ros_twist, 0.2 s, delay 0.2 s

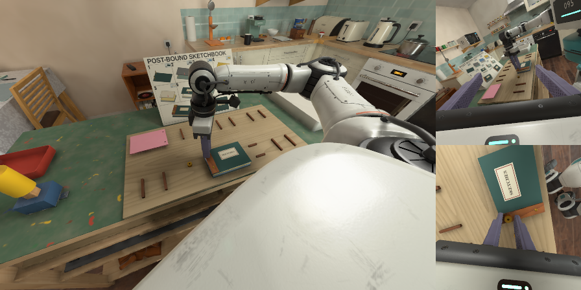R 405 -276 61, 0 0 -100, -66 75 0, 27. L 439 196 252, -4 -100 -7, -96 6 -27, 128. Base. Head -45 46. Camera 127 -57 456, 49 -49 -72, -70 -71 0

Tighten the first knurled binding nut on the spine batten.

right_twist: {linear: {x: 0.000, y: 0.000, z: 0.000}, angular: {x: 0.00, y: 0.00, z: 0.00}}
right_gripper: {position: 0.000}
left_twist: {linear: {x: 0.000, y: 0.000, z: 0.000}, angular: {x: 0.00, y: 0.00, z: 0.00}}
left_gripper: {position: 0.128}
cmd_vel: {linear: {x: 0.000, y: 0.000}, angular: {z: 0.00}}
head: {pan: 0.00, tilt: 0.00}
